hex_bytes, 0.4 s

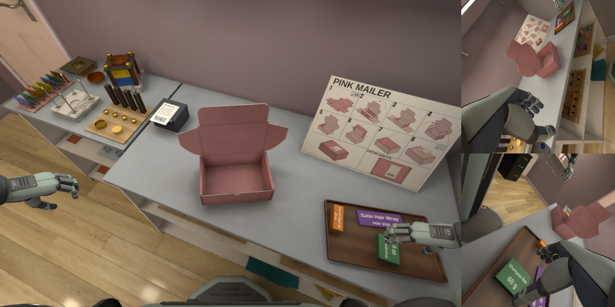R 473 615 135, 1 100 -1, -94 1 35, 77, tips 13 -6 105, 18 84 106, 4 84 105, -10 84 102. L -403 487 211, -4 100 9, -79 2 -62, 35, tips 13 -16 105, 18 -63 105, 4 -63 105, -11 -63 102. Base. Head 0 54. Camera 711, 0 81 58, 100 0 0

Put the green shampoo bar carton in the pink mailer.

8068088E78008008003808008C28197F47A680F7FF7CF8017FF7DA80280080080080080080093E800800800800800800800800800800800800800800800800800
